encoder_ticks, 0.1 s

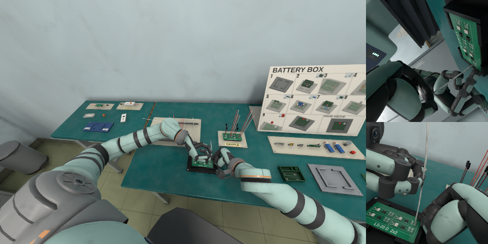R joints 50 31 -63 118 36 -69 105, 405 75 25, -9 54 -84, 96 28 7, 0, tips 18 37 68, 14 40 105, 5 37 63. L joints 25 51 -30 113 -69 67 0, 393 79 98, 46 -87 -19, 88 47 -3, 0, tips 15 -33 91, 16 -43 92, 6 -38 54. Torso joints 195. Base. Head 29 39. Camera 164 42 532, 55 37 -75, 47 -88 -9
2614,2405,1327,3395,2461,1261,3237,0,18,37,68,14,40,105,5,37,63,2336,2632,1712,3332,1265,2809,2046,0,15,-33,91,16,-43,92,6,-38,54,195,0,0,2048,2372,2492

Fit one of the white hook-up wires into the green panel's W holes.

2613,2405,1325,3393,2460,1262,3237,0,18,38,68,14,40,105,5,37,63,2335,2630,1709,3327,1264,2811,2039,0,16,-38,88,16,-40,90,6,-38,54,195,0,0,2048,2372,2492
